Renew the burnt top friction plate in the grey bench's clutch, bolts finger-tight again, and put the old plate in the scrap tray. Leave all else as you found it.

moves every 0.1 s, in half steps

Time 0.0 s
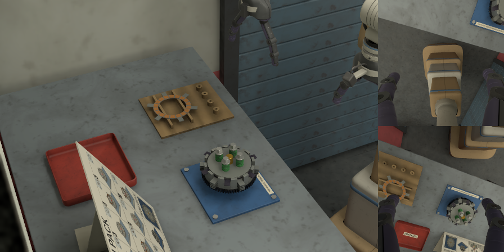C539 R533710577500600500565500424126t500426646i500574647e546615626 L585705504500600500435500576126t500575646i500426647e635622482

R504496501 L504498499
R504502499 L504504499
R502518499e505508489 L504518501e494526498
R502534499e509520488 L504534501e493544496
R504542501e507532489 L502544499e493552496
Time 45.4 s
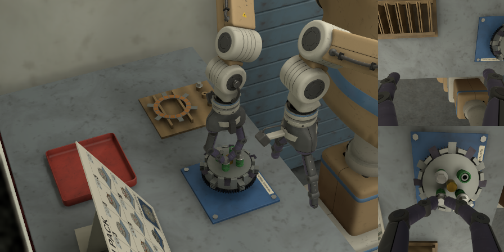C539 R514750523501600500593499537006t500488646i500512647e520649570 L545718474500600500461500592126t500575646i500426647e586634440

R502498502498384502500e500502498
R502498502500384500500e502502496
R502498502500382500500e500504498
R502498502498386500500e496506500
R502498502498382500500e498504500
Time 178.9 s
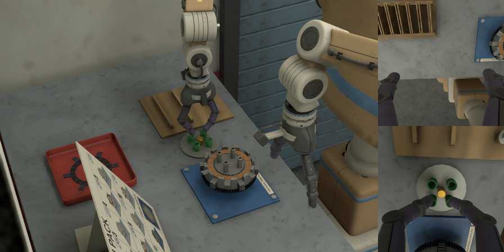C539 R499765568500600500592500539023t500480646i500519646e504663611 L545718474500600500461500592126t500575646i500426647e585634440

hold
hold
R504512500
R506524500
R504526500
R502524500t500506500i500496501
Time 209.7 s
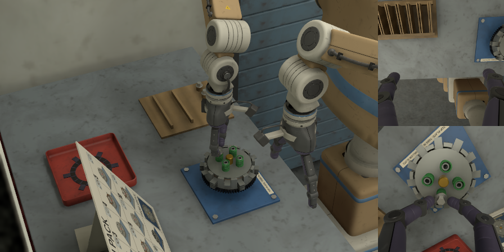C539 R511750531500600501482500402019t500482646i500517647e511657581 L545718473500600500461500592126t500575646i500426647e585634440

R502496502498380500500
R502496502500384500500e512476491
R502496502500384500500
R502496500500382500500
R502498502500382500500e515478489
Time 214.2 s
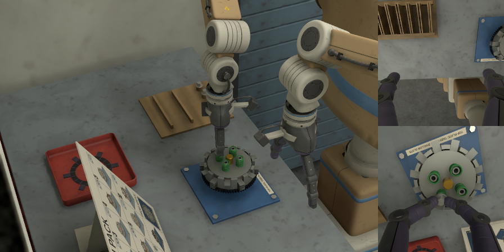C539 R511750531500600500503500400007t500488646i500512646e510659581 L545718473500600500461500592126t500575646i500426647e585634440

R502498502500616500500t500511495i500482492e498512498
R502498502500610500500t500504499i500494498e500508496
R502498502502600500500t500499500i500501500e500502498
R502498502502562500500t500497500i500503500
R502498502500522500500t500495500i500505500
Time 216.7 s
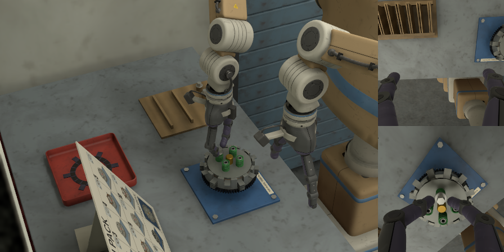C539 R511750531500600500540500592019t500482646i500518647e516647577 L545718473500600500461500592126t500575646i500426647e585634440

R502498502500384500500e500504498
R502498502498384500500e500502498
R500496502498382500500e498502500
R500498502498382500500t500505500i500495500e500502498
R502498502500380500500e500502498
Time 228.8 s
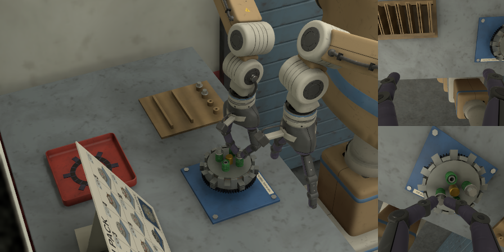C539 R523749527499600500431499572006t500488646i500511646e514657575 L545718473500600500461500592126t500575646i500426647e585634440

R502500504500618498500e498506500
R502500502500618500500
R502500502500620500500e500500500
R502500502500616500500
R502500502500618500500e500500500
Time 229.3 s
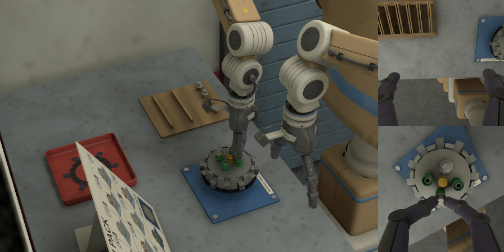C539 R523749527500600501536499593006t500488646i500511646e513658575 L545718473500600500461500592126t500575646i500426647e585634440

R502500502500618500500
R500500502500616502500e500500500
R500500502500618502500
R500500502500616502500e500500500
R500500502500618500500
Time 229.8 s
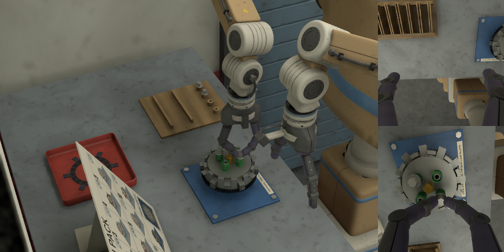C539 R523749527500600500600500509006t500488646i500511646e513658575 L545718473500600500461500592126t500575646i500426647e585634440

R500500502500618500500e500498500
R500500502500620502500
R500500502500618502500e502498498
R500500504500618500500
R500500504502620500500e502498498
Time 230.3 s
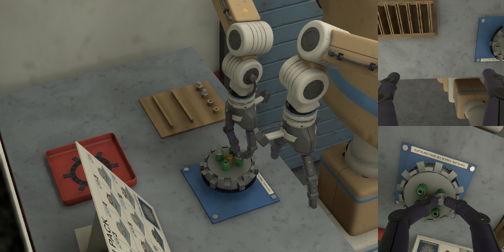C539 R523749526500600499551499414006t500488646i500511646e513658576 L545718473500600500461500592126t500575646i500426647e585634440

R500500504502618500500
R500500504502620502500e502500496
R500500504502618502500t500512495i500482492
R500500504502608500500t500504499i500494498e496512500
R500500504500598500500t500499500i500501500
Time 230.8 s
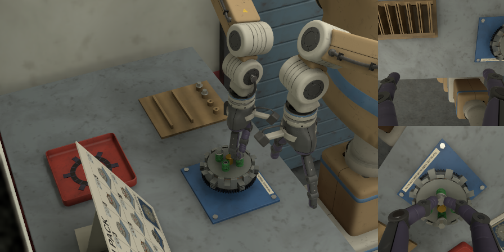C539 R523749526500600500447500415007t500488646i500511646e513659575 L545718473500600500461500592126t500575646i500426647e585634440

R500500504500560500500t500497500i500503500
R500498504500520500500t500496500i500505500
hold
hold
R502498502500452500500t500499500i500502500
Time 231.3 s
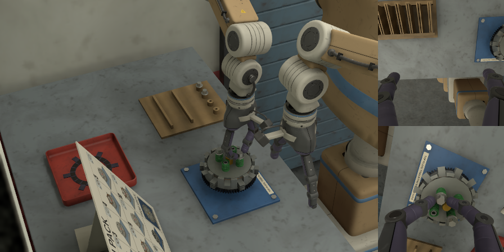C539 R522749527500600500426500432016t500483646i500516646e512661576 L545718473500600500461500592126t500575646i500426647e585634440

R502496502500406500500t500499500
R502496502500392500500t500499500e510480494
R502498502500388500500t500499500
R502496502498390500500
R502496502498390500500e510476498
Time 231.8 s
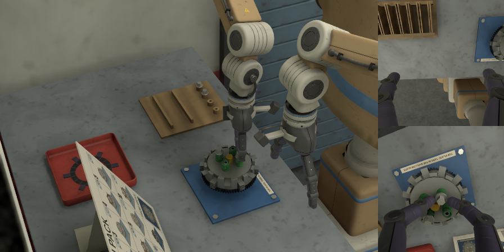C539 R523749527500600500515500401019t500482646i500517646e514656575 L545718473500600500461500592126t500575646i500426647e585634440

R502496502500388500500
R502496502500388500500
R502496502500390500500
R502498502500388500500e514478493
R500498502500388500500
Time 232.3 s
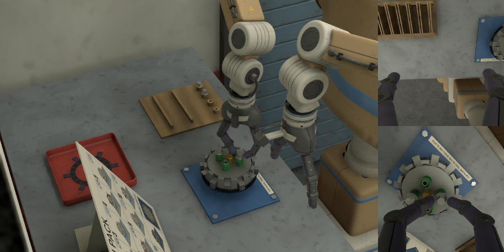C539 R523749527500600500594500465019t500482646i500517646e518649573 L545718473500600500461500592126t500575646i500426647e585634440

R502498502500388500500
R502498502498388500500
R500496502498390500500e518478493
R502496504500392500500
R502496502500390500500e506496496
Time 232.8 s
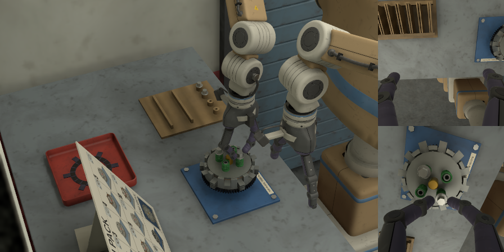C539 R523749527500600500576500565019t500482646i500517646e522643571 L545718473500600500461500592126t500575646i500426647e585634440

R502498502500390500500
R502498502500388500500e498502500
R502498502500388500500e494506502
R500498502500390500500
R500498502498388500500e498502500
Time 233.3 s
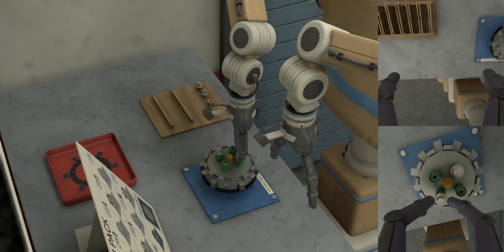C539 R522749527500600500481500598019t500482646i500517646e523643571 L545718473500600500461500592126t500575646i500426647e585634440

R502498504498388500500e494506502
R502498504500390500500e496504502
R500496502500390500500t500505500i500496500
R502498502500402500500e500502498
R502500502500420500500t500505500i500496500e492510502
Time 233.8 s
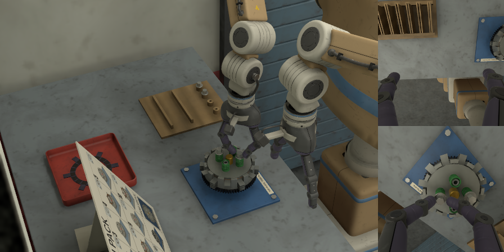C539 R523749527500600500406500535013t500485646i500515646e523643571 L545718473500600500461500592126t500575646i500426647e585634440

R502500502500454500500t500506500i500495500
R500498502500484500500t500501500
Ri500498500
Rt500507497i500492497
R502498502500508500500t500514493i500484492
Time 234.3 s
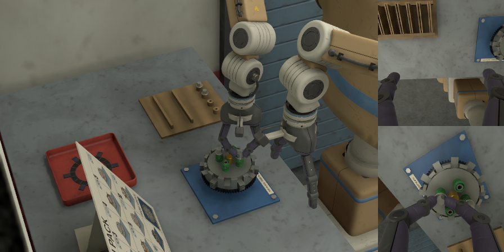C539 R523749527500600500401500515010t500486647i500512647e522644571 L545718473500600500461500592126t500575646i500426647e585634440

R502498502500550500500t500519491i500478488
R502498502500594500500
R500498504500614500500i500477488
R500498504500618500500
R500498504500620500500
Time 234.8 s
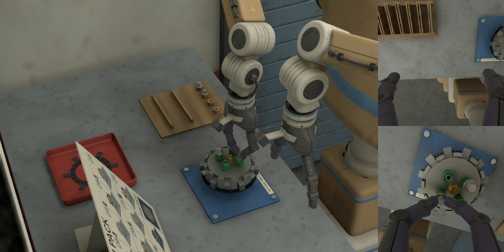C539 R523749527500600500435500576007t500488646i500512646e518649573 L545718473500600500461500592126t500575646i500426647e585634440

R500498502500616500500
R502498502500620500500
R502498504500618502500
R500498504500616500500e492518502
R500498502500616500500
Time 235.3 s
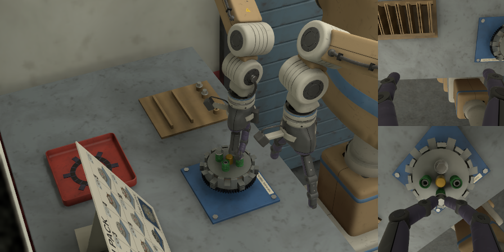C539 R523749527500600500550500587007t500489646i500512646e515655575 L545718473500600500461500592126t500575646i500426647e585634440

R502498502500618500500
R502498504500618500500e492516504
R502498504500616500500e498506500
R502498502500618502500e500504498
R502498502500620502500e502502496
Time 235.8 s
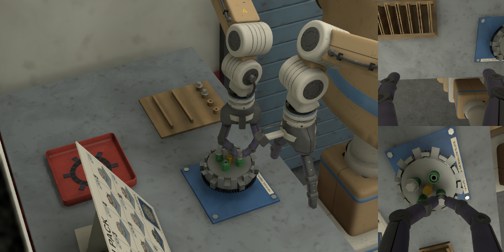C539 R523749527500600500600500493007t500489646i500512646e513658575 L545718473500600500461500592126t500575646i500426647e585634440

R502498502500618500500e500500500
R500498502500614500500e500500500
R500498502502618500500e500502498
R502498502502620500500e502502496
R502498502500618500500e500500500
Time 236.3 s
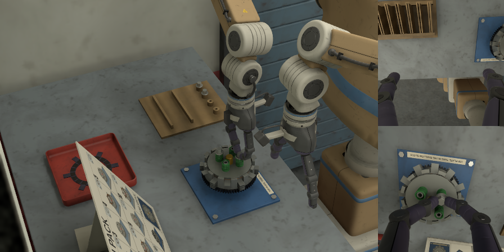C539 R523749527500600500537500407007t500489646i500512646e513658575 L545718473500600500461500592126t500575646i500426647e585634440

R500498502500618502500e500500500
R500498502502616502500t500512495i500482492
R500498502502614500500t500504499i500493498e496514500
R500498502500608500500t500499500i500501500e500500500
R500498504500570500500t500497500i500504500
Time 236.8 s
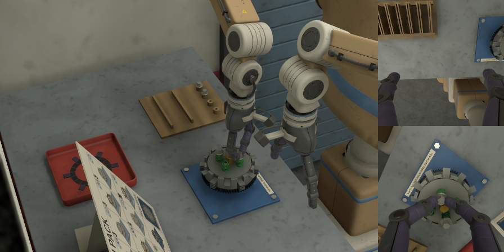C539 R523749527500600500435500424008t500487646i500512646e513659575 L545718473500600500461500592126t500575646i500426647e585634440

Rt500496499i500506500
R502498502
Rt500497500i500502500
Ri500501500
hold
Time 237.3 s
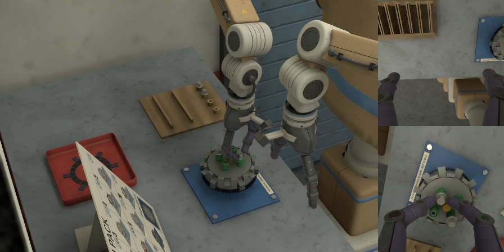C539 R523749527500600500427500432018t500483646i500517646e513659575 L545718473500600500461500592126t500575646i500426647e585634440

R502498502500474500500t500499500
R502498502500430500500
R502496502498400500500e510478496
R502496502498390500500
R502496502500388500500
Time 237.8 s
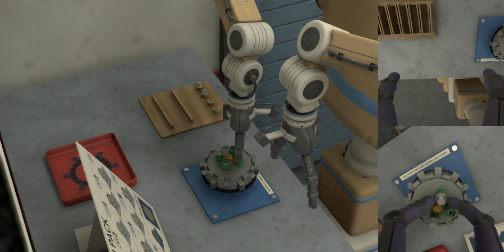C539 R523749527500600500496500400019t500482646i500518646e514655575 L545718473500600500461500592126t500575646i500426647e585634440

R502496502500390500500
R500496502498388500500e512476495
R500496502500388500500
R502496502500388500500
R502498502498388500500
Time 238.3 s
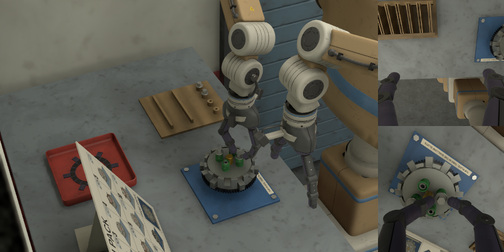C539 R523749527500600500585500448019t500482646i500518646e518649573 L545718473500600500461500592126t500575646i500426647e585634440

R502498504500390500500e516478493
R502496502500388500500
R502496502500390500500
R502498502500388500500
R500498502498388500500e506494496
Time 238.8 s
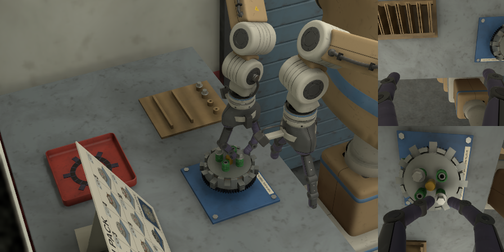C539 R523749527500600501587500549019t500482646i500518646e522644571 L545718473500600500461500592126t500575646i500426647e585634440

R500498502498388500500e498502502
R502498502500388500500
R502496502500388500500e498504500
R502496504500390500500
R502498504500390500500e496504500
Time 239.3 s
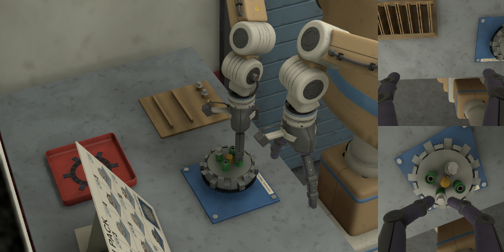C539 R523749527500600501499499600019t500482646i500518646e522644571 L545718473500600500461500592126t500575646i500426647e585634440

R502498502498388500500
R500498502498388500500e498502500
R500498502500388500500e496506500
R502498502500388500500
R502498502500394500500t500505500i500495500e502500498
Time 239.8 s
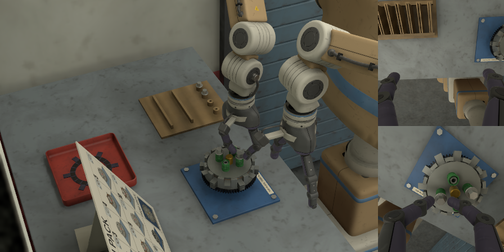C539 R523749527500600500418500558019t500482646i500518646e523643571 L545718473500600500461500592126t500575646i500426647e585634440

R502498504500408500500e494508502
R500500502500436500500
R500498502500472500500t500505500i500495500
Rt500501500i500495500
Rt500500499i500495500
Rt500506497i500492496
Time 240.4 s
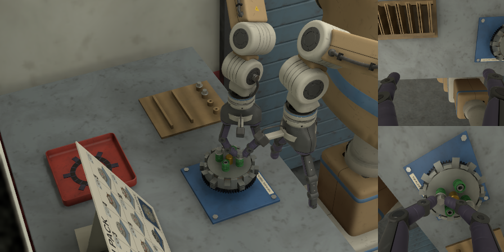C539 R523749527500600500401500512009t500486646i500512647e522644571 L545718473500600500461500592126t500575646i500426647e585634440

R502498502498526500500t500513495i500484492
R502498502500574500500t500518492i500478487
R502498502500608500500
R502498502500616500500i500477488
R502498502500618500500
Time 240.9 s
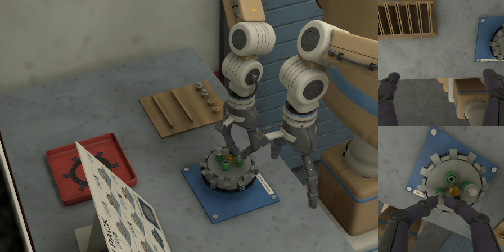C539 R523749527500600500432500574007t500488646i500511646e519648573 L545718473500600500461500592126t500575646i500426647e585634440

R502498502500618500500t500516493i500476488
R502498502500616500500
R500498502500618500500
R500498502500618500500
R500498502500620502500
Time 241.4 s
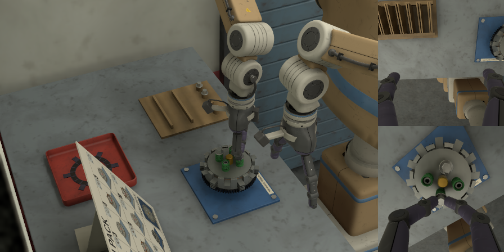C539 R523749527500600500527500596007t500488646i500512647e515655575 L545718473500600500461500592126t500575646i500426647e585634440

R500498502500616502500
R500498504500618500500e492518504
R500498504500618500500e498502502
R502498504500618500500
R502498504500618502500e502502496
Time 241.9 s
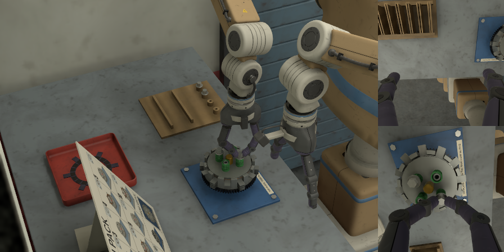C539 R523749527500600500600500506007t500489646i500512647e513659575 L545718473500600500461500592126t500575646i500426647e585634440

R502498502502616500500e502496498
R502498502500616500500e502498498
R502498504500616502500e500504498
R502498504502618500500e502502496
R500500502502618500500e500502498
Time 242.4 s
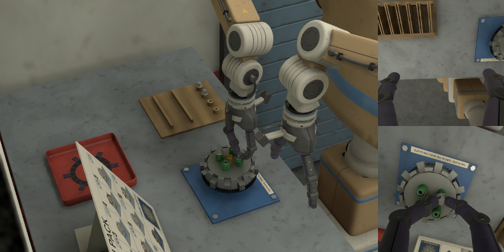C539 R523749527500600500559500419007t500489646i500512647e513658575 L545718473500600500461500592126t500575646i500426647e585634440

R500500502500618500500e502498498
R502498504500616500500
R502498504502618500500t500508497i500487494e496514500
R500500502502618500500t500499500i500499500e502502496
R500500502500590502500t500498500i500502500
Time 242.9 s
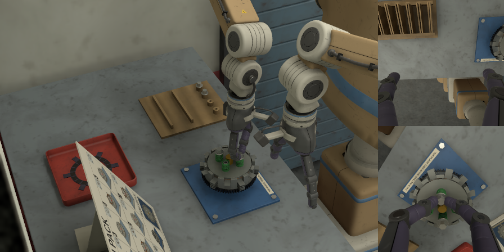C539 R523750527501600500453500412007t500488646i500512647e513659575 L545718473500600500461500592126t500575646i500426647e585634440

R502498504500542502500t500496499i500505500
R502498504500510500500t500495500i500506500
R502498502t500495500i500505500
Rt500497501i500503500
Rt500499500i500501500
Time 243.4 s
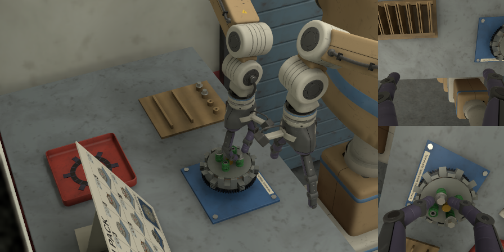C539 R523750527500600500429500430019t500482646i500518647e513660575 L545718473500600500461500592126t500575646i500426647e585634440

R502498502500492500500
R502498502500452500500
R500496502500410500500e508480496
R502496502500392500500
R502496502500390500500
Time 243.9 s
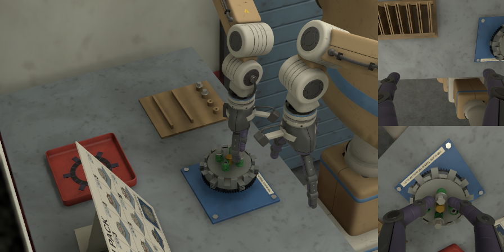C539 R523750527500600500479500402020t500481646i500518647e514656574 L545718473500600500461500592126t500575646i500426647e585634440

R500496502498390500500e510478498
R502496502500388498500
R502496502500388500500
R502496502498386500500
R502498502500390500500e514478493
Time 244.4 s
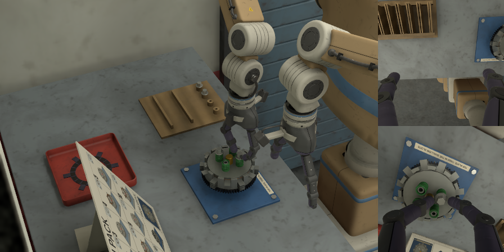C539 R523749527500600500576500434020t500481646i500518647e517650574 L545718473500600500461500592126t500575646i500426647e585634440

R500498502500390500500
R502496502500388500500
R502496502500388500500e518480491
R500498502500388500500
R502498502498390500500e508492496
